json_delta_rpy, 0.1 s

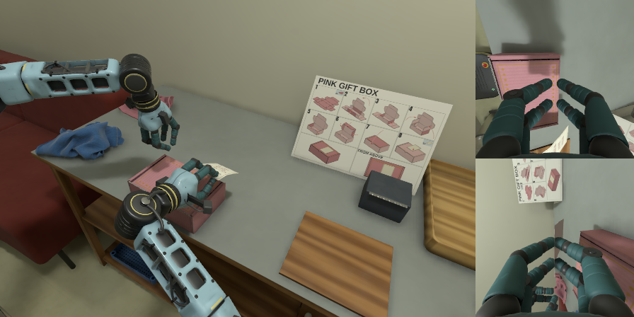R 542 26 165, 96 1 -27, -27 0 -96, 0, tips 19 -5 131, 19 6 130, -19 5 130, -19 -6 130. L 582 205 164, 24 0 -97, 97 0 24, 6, tips 18 11 131, 19 -11 131, -19 -11 131, -19 11 131. Base. Camera 151 -272 614, 68 38 -63, 52 -85 5

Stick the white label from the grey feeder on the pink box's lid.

{"right": {"position": {"x": -13.1, "y": 23.3, "z": 0.8}}, "left": {"position": {"x": 0.0, "y": 0.4, "z": -0.1}}}
